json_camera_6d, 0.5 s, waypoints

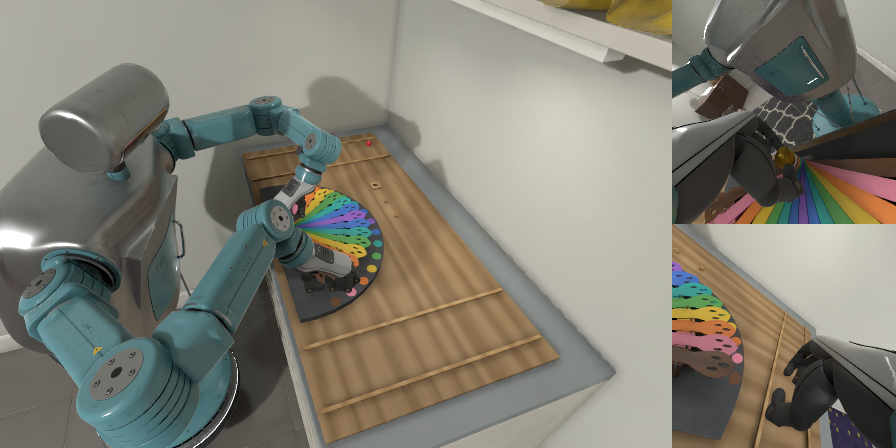R -10 133 743, -1 75 67, 100 -3 5, 13, tips 17 27 107, 17 67 108, 6 43 74. L -120 6 956, 0 74 67, 74 -45 50, 13, tips 18 -27 106, 17 -66 108, 7 -45 62. Base. Camera 719, 1 -74 -67
{"right": {"position": [-0.010, 0.133, 0.743], "rotation": [-0.056, -0.666, 0.744, 0.998, -0.030, 0.049], "gripper": 0.013, "thumb": [0.017, 0.027, 0.107], "index": [0.017, 0.067, 0.108], "middle": [0.006, 0.043, 0.074]}, "left": {"position": [-0.120, 0.006, 0.956], "rotation": [-0.675, -0.498, 0.544, 0.738, -0.451, 0.502], "gripper": 0.013, "thumb": [0.018, -0.027, 0.106], "index": [0.017, -0.066, 0.108], "middle": [0.007, -0.045, 0.062]}, "base": [0.000, 0.000, 0.000]}

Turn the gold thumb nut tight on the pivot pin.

{"right": {"position": [-0.010, 0.132, 0.743], "rotation": [-0.057, -0.666, 0.744, 0.998, -0.031, 0.049], "gripper": 0.013, "thumb": [0.017, 0.027, 0.107], "index": [0.017, 0.067, 0.108], "middle": [0.006, 0.044, 0.074]}, "left": {"position": [-0.119, 0.004, 0.959], "rotation": [-0.972, 0.151, -0.181, -0.236, -0.654, 0.719], "gripper": 0.021, "thumb": [0.016, -0.021, 0.106], "index": [0.016, -0.071, 0.107], "middle": [0.007, -0.045, 0.070]}, "base": [0.000, 0.000, 0.000]}
